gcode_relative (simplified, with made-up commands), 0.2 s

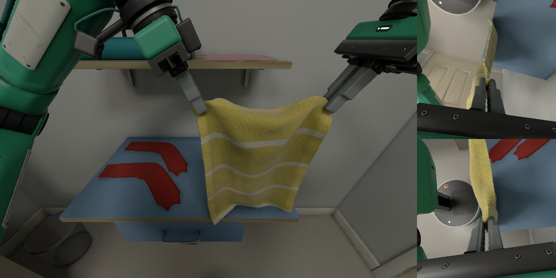R 395 -217 1195, 0 44 -90, 100 4 2, 7. L 397 15 1191, 1 -44 -90, 100 9 -3, 4. Base. Head 0 33. Camera 143 -1 1285, 84 0 -55, 0 -100 0

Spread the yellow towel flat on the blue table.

T1 G91 G1 X-18.6 Y-3.4 Z46.5 A1.2 B0.2 C-1.5 S6.4
T2 G91 G1 X-18.2 Y-0.3 Z46.6 A-1.6 B-1.0 C-4.1 S0.0
